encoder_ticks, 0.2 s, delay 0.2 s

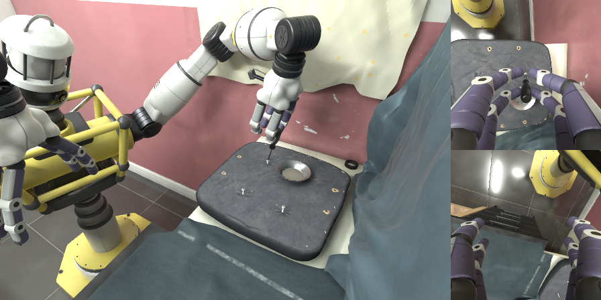R joints 126 20 -65 101 125 -115 -30, 479 -83 218, 0 0 -100, -58 81 0, 202, tips 29 -117 235, 29 116 235, -29 116 235, -29 -116 235. L joints 162 38 -142 75 -48 115 123, 634 571 230, -25 12 -96, -23 96 17, 11, tips 29 19 235, 29 -18 235, -29 -22 235, -29 24 235. Torso joints 221. Camera 1106 -32 672, -62 53 -58, 65 76 0
3484,2278,1310,3202,3476,737,1703,202,29,-117,235,29,116,235,-29,116,235,-29,-116,235,3891,2484,437,2906,1498,3358,3444,11,29,19,235,29,-18,235,-29,-22,235,-29,24,235,221

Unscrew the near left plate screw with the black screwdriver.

3484,2279,1310,3202,3476,738,1703,202,29,-117,235,29,116,235,-29,116,235,-29,-116,235,3896,2481,418,2898,1478,3359,2945,12,29,19,234,29,-18,235,-29,26,209,-29,-26,209,222
